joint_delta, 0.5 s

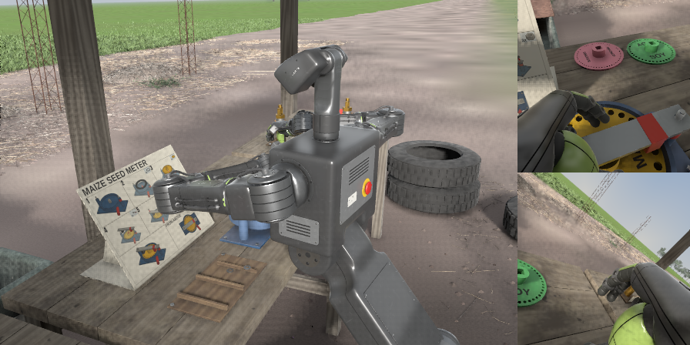R joints 110 93 -110 131 26 -71 80, 453 -455 189, 41 -24 -88, 76 -44 47, 61, tips 15 9 124, 24 84 126, 6 85 125, -10 40 66, -21 39 60. L joints 77 1 -93 119 31 -90 136, 341 -177 102, 3 -57 -82, -99 -12 5, 62, tips 15 -9 124, 24 -84 126, 6 -88 125, -10 -41 63, -22 -40 54. Torso joints 378. Base. Camera -461 993 714, 53 -77 -35, -83 -56 -2

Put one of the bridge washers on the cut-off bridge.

R500500500500500500500501t500500500m500500500r500500500l500500500 L499500500500500500500496t500499500i500500500m500504500r500501503l501501505 B500500500
